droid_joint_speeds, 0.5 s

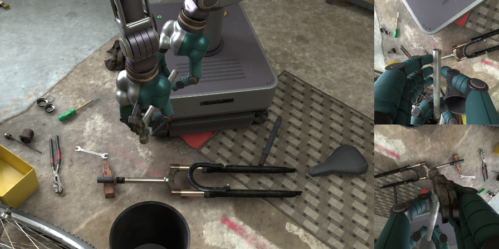R joints 20 71 -5 94 140 -21 -49, 555 -311 442, -14 7 -99, -39 -92 -1, 0, tips 0 -12 229, 37 -1 232, 0 10 236, -37 -3 231. L joints -36 86 -9 106 140 8 133, 412 -218 463, -4 -23 -97, 53 82 -22, 16, tips 0 25 231, 37 -20 234, 0 -20 235, -37 -21 234. Torso joints 16. Camera 1372 -421 1402, -62 18 -76, 20 98 7

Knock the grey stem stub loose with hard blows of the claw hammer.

[0.05, -0.06, -0.03, 0.14, -0.07, 0.28, 0.00, 1.00, 0.000, 0.000, 0.000, 0.000, 0.000, 0.000, 0.000, 0.000, 0.000, 0.000, 0.000, 0.000, 0.41, -0.05, 0.28, -0.08, -0.22, -0.25, -0.11, 0.99, 0.000, 0.000, 0.000, 0.000, 0.000, 0.000, 0.000, 0.000, 0.000, 0.000, 0.000, 0.000, 0.000]
